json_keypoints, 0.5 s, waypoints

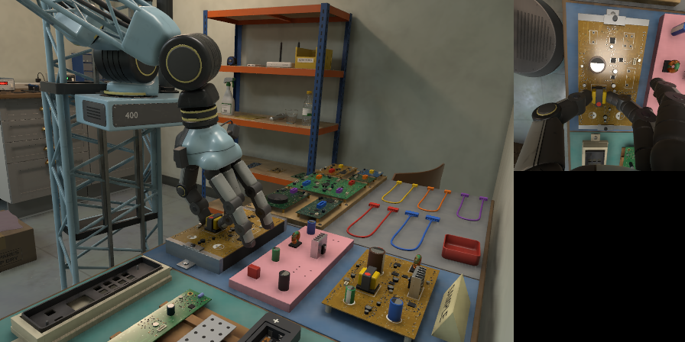R 595 -126 54, 1 18 -98, 98 18 4, 19, tips 0 -23 174, 30 95 176, 0 19 177, -30 95 176. Camera 1083 -544 315, -66 71 -26, 72 69 5
{"arm": {"points": [594.4, -148.0, 171.6, 576.3, -129.9, 52.7, 614.5, -123.0, 54.3], "thumb": [0.0, -23.0, 174.4], "index": [30.3, 95.1, 176.0], "middle": [0.0, 19.1, 176.8], "ring": [-30.3, 94.9, 176.5]}}

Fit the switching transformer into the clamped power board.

{"arm": {"points": [595.2, -147.6, 185.0, 574.8, -129.9, 66.1, 617.4, -122.2, 67.9], "thumb": [0.0, -26.2, 174.8], "index": [30.3, 95.9, 176.0], "middle": [0.0, 21.7, 176.6], "ring": [-30.3, 94.8, 176.6]}}
